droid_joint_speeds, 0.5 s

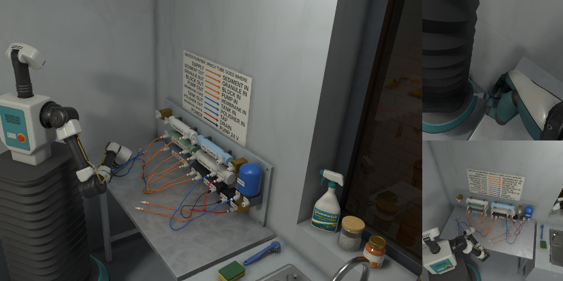R joints -19 31 126 67 -88 -44, 233 -199 826, -25 9 -96, 33 94 0, 5, tips 18 33 106, 18 61 107, 7 43 74, -10 40 66, -21 39 60. Torso joints 397. Base. Camera -1247 -1310 1970, 85 29 -44, 34 -94 5

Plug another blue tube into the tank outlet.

[-0.02, -0.06, -0.07, -0.05, 0.04, -0.08, 0.96, 0.000, 0.004, 0.001, 0.000, -0.004, 0.001, 0.000, 0.000, 0.000, 0.000, 0.000, 0.000, 0.000, 0.000, 0.000, 0.000, 0.000, 0.000, 0.000]
